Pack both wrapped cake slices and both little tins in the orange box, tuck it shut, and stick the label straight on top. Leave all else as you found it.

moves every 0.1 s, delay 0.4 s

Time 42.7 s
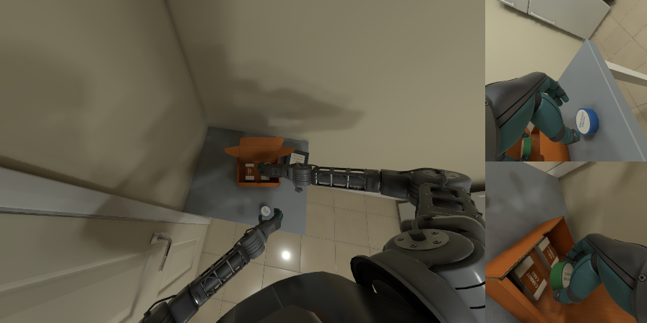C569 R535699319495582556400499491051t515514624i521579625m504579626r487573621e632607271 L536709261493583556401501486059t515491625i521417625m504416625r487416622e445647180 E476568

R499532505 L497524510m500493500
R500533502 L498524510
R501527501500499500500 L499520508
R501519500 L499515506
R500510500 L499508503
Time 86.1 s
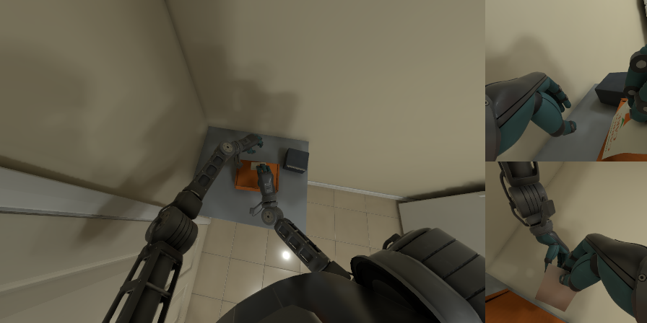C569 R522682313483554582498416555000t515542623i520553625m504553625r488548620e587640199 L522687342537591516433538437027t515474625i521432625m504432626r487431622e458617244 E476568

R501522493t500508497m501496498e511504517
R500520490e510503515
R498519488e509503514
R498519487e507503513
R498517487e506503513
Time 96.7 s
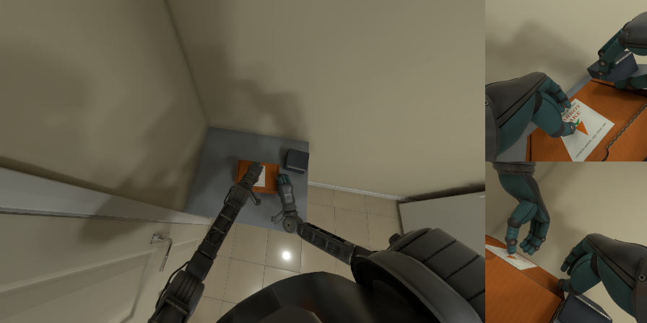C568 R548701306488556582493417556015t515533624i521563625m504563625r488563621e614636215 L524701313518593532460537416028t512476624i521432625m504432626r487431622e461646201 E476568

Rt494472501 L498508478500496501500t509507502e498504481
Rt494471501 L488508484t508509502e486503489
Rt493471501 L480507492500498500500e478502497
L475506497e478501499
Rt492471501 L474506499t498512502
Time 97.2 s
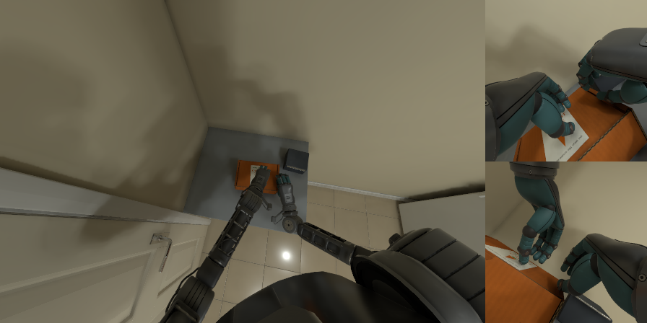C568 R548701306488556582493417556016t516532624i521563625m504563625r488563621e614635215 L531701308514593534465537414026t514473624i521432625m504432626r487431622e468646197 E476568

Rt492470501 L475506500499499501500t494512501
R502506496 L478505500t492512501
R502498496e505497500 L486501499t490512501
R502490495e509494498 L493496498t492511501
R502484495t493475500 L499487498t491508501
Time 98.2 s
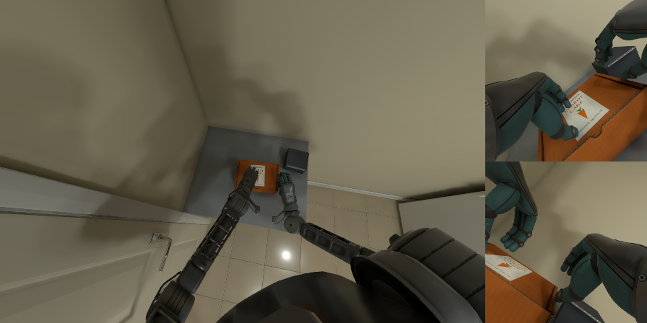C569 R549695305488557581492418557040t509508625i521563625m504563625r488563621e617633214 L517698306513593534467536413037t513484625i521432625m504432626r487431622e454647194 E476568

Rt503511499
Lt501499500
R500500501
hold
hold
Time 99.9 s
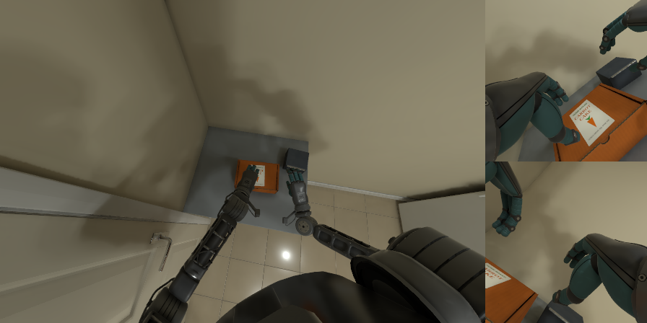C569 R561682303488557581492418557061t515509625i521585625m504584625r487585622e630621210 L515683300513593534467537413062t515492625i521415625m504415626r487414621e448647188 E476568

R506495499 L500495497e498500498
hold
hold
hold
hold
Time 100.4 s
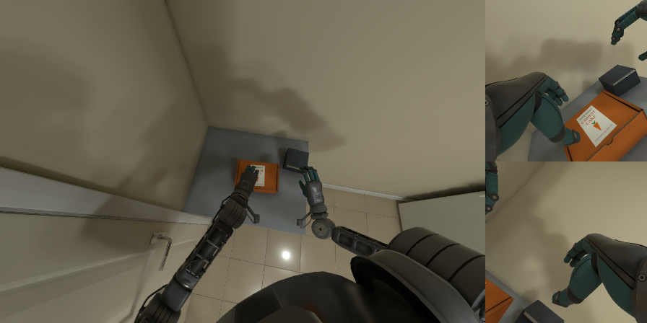C569 R570674301488557581492418557062t515509625i521586625m504585625r487586622e638611211 L514673295513593534467537413062t515492625i521415625m504415626r487414621e444647186 E476568

hold
hold
hold
hold
hold
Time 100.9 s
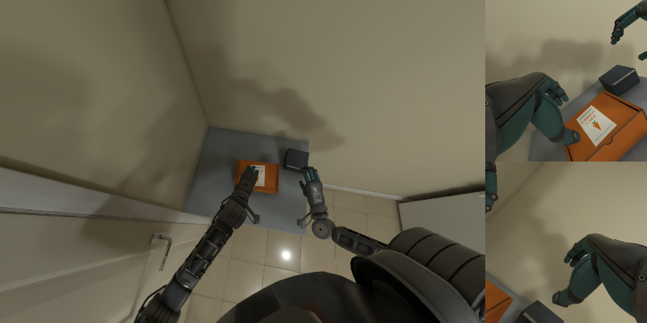C569 R570674301488557581492418557062t515509625i521586625m504585625r487586622e638611211 L514673295513593534467536413062t515492625i521415625m504415626r487414621e444647186 E476568

hold
hold
hold
hold
hold
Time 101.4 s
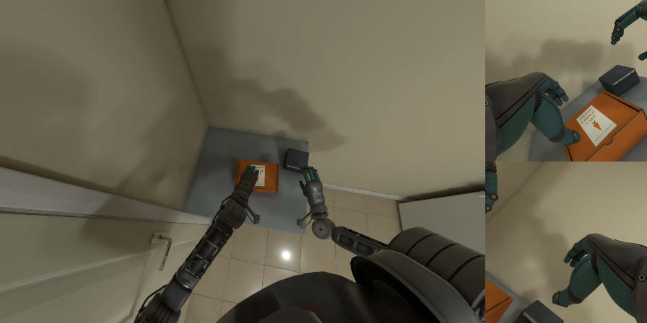C569 R570674301488557581492418557062t515509625i521586625m504585625r487586622e638611211 L514673295513593534467536413062t515492625i521415625m504415626r487414621e444647186 E476568

done
